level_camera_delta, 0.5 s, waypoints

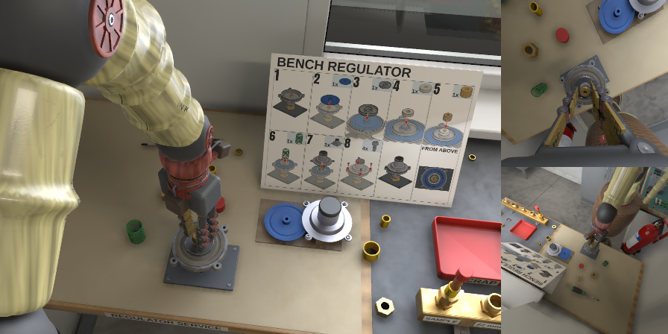R -93 824 489, 0 100 1, 83 1 -56, 27. Camera 950, 0 79 61, 100 -1 0

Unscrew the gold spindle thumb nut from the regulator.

R501500501500548500499
